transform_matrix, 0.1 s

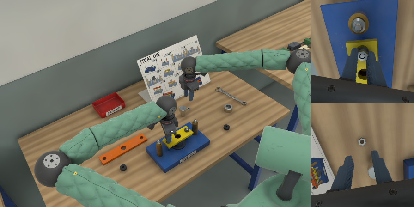R 821 -116 98, 0 0 -100, -98 -18 0, 32. L 595 122 117, 0 0 -100, 99 -15 0, 16. Base. Camera -199 480 1147, 68 -27 -68, -42 -91 -7
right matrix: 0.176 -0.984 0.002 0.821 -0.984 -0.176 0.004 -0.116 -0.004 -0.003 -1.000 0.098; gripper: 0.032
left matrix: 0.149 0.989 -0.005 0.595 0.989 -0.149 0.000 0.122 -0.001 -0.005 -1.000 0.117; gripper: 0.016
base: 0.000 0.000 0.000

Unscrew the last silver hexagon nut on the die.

left matrix: 0.149 0.989 0.002 0.596 0.989 -0.149 -0.004 0.121 -0.004 0.003 -1.000 0.117; gripper: 0.027
